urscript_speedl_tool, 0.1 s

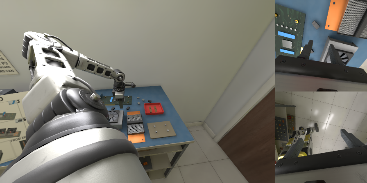R 394 219 -258, 0 100 0, 54 0 -84, 110. L -109 431 460, -1 100 0, 7 0 -100, 47. Base. Head 57 36. Camera 1362, 0 58 81, 100 0 0

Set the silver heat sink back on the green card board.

speedl(in_tool([0.000, 0.000, 0.000, 0.00, 0.00, 0.00]), a=5) # right
rq_move(0) # right
speedl(in_tool([0.146, 0.211, 0.013, 0.00, 0.00, -0.06]), a=5) # left
rq_move(168) # left
set_base([0.000, 0.000, 0.00])
set_head([0.00, 0.00])
